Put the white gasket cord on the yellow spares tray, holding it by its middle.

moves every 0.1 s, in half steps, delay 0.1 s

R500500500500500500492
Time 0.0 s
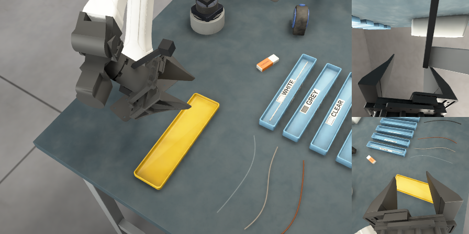C555 R492664380575565488484500401075 L610674483550524417587485547075

R502500502496496501500
R505500503490490500483
R511502506476480502500
R520506511462466503492
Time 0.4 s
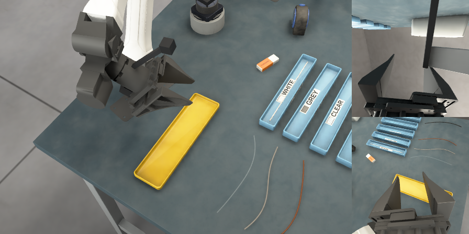C555 R493665381576564488491493401058 L610674483550524417587485548075

R529508515446452504500
R536508518434442506491
R538508520426436507500
R540508521422434508492
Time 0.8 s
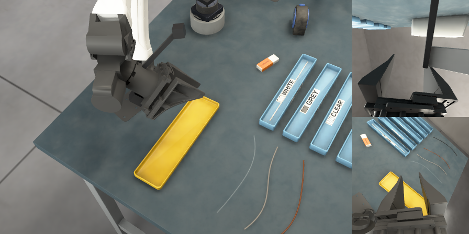C555 R499666384577563490528452417041 L610674483550524417587485548075

R540508521422434508500
R541508523423434510491
R541512523423434512500
R542512521423436512492
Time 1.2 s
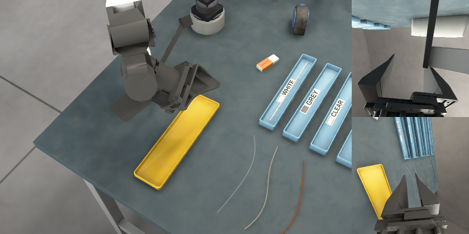C555 R507668389577563492559424472024 L610674483550524417587485548075

R544512520423434512500
R544510520423434514500
R544508520424432516500
R546506520424430518500
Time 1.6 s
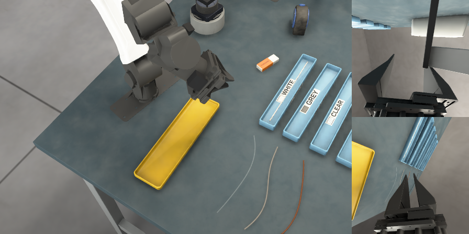C555 R515671394575566494562433541016 L610674483550524417587485548075

R548508520426428519500
R550510519429426521500
R552512519431424523500
R553514521436424526500
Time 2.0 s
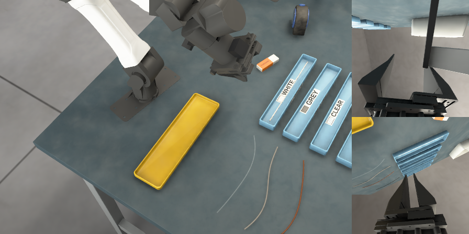C555 R524673397568573495539468586016 L610674483550524417587485548075

R555516525440422529500
R558518526443418533500
R560520528449416535500
R562524528456414540500
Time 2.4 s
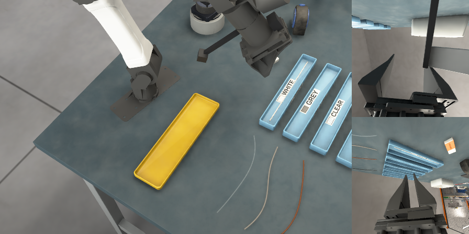C555 R535676402555584497488511599016 L610674483550524417587485548075

R564532529466414547500
R565542531473416554500
R556552529484428558500
R541560523494446558500
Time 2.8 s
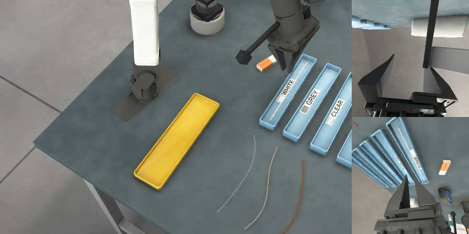C555 R549683408521598500428515567016 L610674483550524417587485547075

R521558515500468545500
R505548507500484524500
R498528502
R500510502
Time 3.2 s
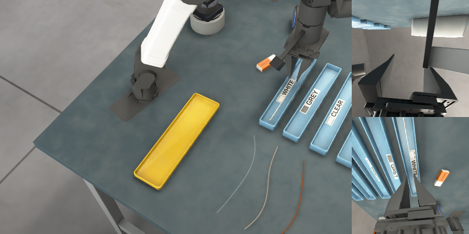C555 R551692409501600501417500556016 L610674483550524417587485548075

hold
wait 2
R498510502
R496516503502500500500
R492524503502502498500
